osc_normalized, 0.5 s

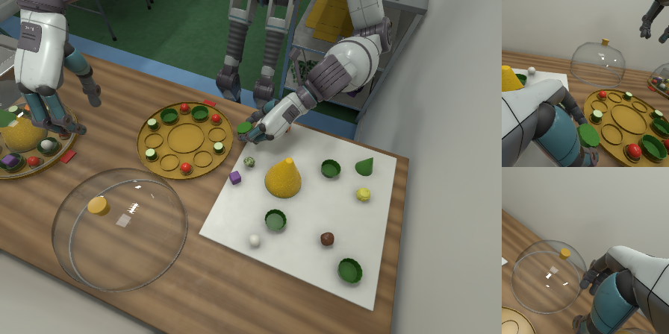R 840 -54 237, 0 0 -100, 100 9 0, 48, tips 21 24 153, 34 92 155, 9 92 154. L 624 208 50, 1 -70 -71, -100 -2 0, 26, tips 22 -25 153, 23 -87 155, 9 -54 83. Base. Camera 1049 360 624, -47 -15 -87, -35 94 3

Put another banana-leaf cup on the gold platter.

[0.000, 0.000, 0.000, 0.000, 0.000, 0.000, 0.19, 0.000, 0.000, 0.000, 0.000, 0.000, 0.000, 0.000, 0.000, 0.000, -0.019, 0.042, 0.039, 0.529, -0.021, -0.104, 0.81, 0.000, 0.000, 0.000, 0.000, 0.000, 0.000, 0.000, -0.007, -0.017, 0.000, 0.000, 0.000]
